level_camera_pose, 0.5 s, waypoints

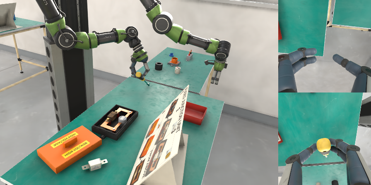R 32 544 1172, 0 100 0, -90 0 44, 27, tips 0 -25 145, 12 17 146, -12 22 147. L 492 575 1192, 0 100 0, 43 0 90, 37, tips 0 28 129, 12 -27 131, -12 -26 131. Base. Camera 685, 3 49 87, 100 -6 0
R508636543500600500410500544027t500500500i500500500m500500500 L623644548500600500543500590037t500500500i500500500m500500500 B500500500

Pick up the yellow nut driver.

R518621563500600500410500544013t500503499i500499500m500498499 Li500499500m500499500 B500499500
